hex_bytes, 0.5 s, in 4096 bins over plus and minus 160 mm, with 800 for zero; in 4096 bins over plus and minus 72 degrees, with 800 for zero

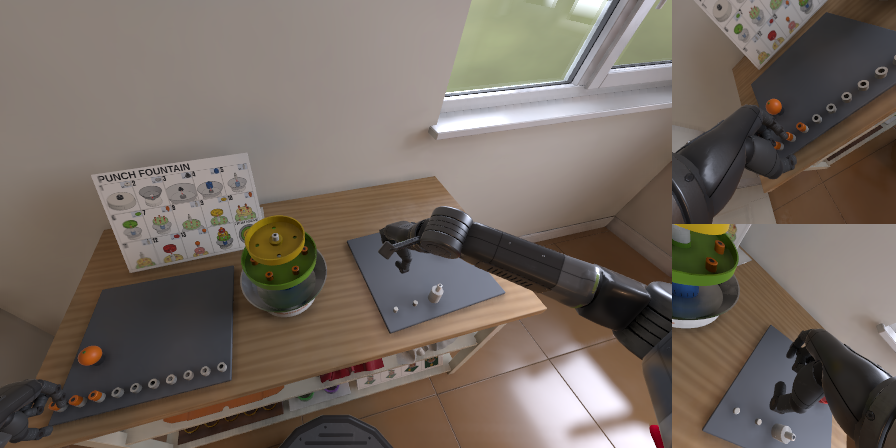R 139 540 403, 0 100 0, -35 0 94, 25, tips 16 19 106, 16 75 107, 6 44 74, -10 41 66, -21 39 60. L -537 622 92, 2 100 -8, 17 -8 -98, 15, tips 15 -26 124, 16 -70 126, 6 -44 74, -9 -40 66, -22 -39 59. Base. Head 0 46. Camera 1459, 0 72 69, 100 0 0

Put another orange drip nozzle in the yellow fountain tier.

7FD804803800800800BC080080080080080080080080080080080080080080080091662D8858797E9845D76800800800800800800800800800800800800800800800800800800800800
